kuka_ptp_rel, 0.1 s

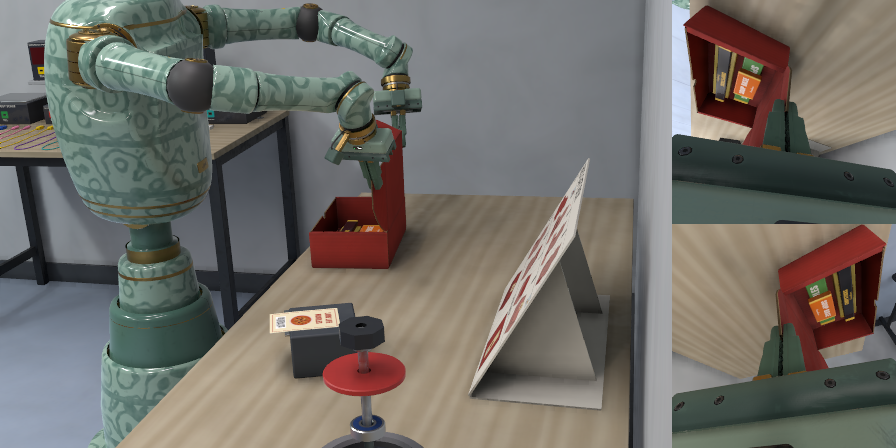R joints 89 37 -97 77 124 -69 -23, 572 -160 201, 10 42 -90, -97 24 0, 2. L joints 93 38 -103 77 128 -67 -27, 571 176 200, 9 -41 -91, 97 22 0, 2. Torso joints 375. Base. Camera 906 -1857 686, -23 92 -31, 97 22 -7

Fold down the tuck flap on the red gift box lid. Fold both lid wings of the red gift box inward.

R: PTP_REL {A1 2.34, A2 1.03, A3 -3.51, A4 4.75, A5 -5.09, A6 4.23, A7 9.88}
R: GRIP(0.1)
L: PTP_REL {A1 1.97, A2 1.16, A3 -2.76, A4 4.93, A5 -6.00, A6 4.23, A7 10.22}
L: GRIP(0.3)
